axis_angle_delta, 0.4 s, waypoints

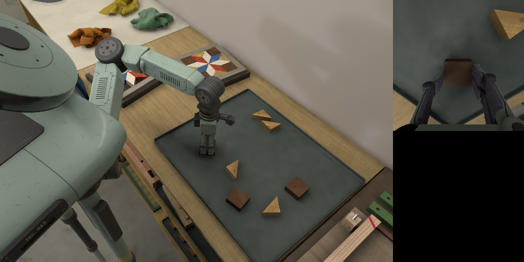R 539 -174 42, 0 0 -100, -88 -48 0, 55. Base. Camera -35 -512 882, 54 36 -76, 55 -83 -1

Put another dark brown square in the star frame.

position: 0.0 0.0 0.9; gripper: 4.5
base: 0.0 0.0 0.0
